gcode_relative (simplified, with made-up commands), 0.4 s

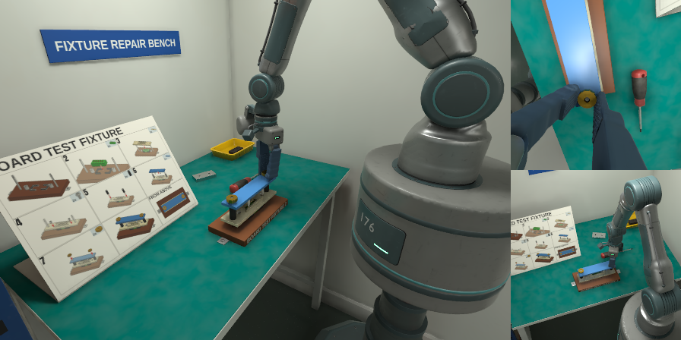R 313 -321 108, 1 0 -100, 19 -98 1, 28. Base. Camera 589 408 483, -29 -85 -43, -95 32 0

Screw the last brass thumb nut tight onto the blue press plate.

G91 G1 X-5.6 Y1.4 Z0.1 A0.2 B-0.3 C-32.9 S43.5
